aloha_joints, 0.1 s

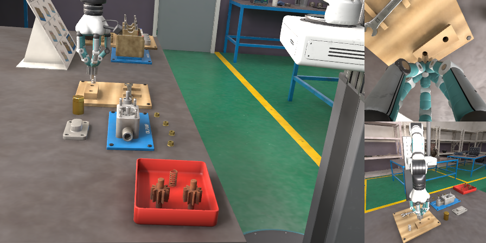R joints 11 62 61 0 56 -23, 739 -130 112, 0 0 -100, 98 21 0, 6, tips 0 -11 146, 11 -3 146, 6 9 145, -6 9 146, -11 -3 146. Torso joints 715. Camera 346 1198 441, 6 -94 -35, -99 -10 9
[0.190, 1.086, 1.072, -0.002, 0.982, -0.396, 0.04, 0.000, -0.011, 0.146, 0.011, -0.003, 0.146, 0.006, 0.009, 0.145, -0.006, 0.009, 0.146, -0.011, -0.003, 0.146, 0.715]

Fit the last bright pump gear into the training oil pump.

[0.191, 1.069, 1.074, -0.002, 0.998, -0.397, 0.00, 0.000, 0.004, 0.137, -0.012, 0.003, 0.131, -0.006, -0.009, 0.132, 0.006, -0.009, 0.131, 0.012, 0.004, 0.131, 0.715]
